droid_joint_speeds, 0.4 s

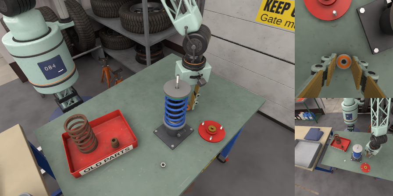R joints -26 60 88 0 32 -124, 814 381 29, 0 0 -100, -50 -86 0, 39. Torso joints 150. Camera 1141 -109 665, -56 43 -71, 66 75 -6

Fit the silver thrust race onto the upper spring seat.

[0.00, -0.20, 0.03, 0.00, 0.17, -0.01, 0.82, 0.000]
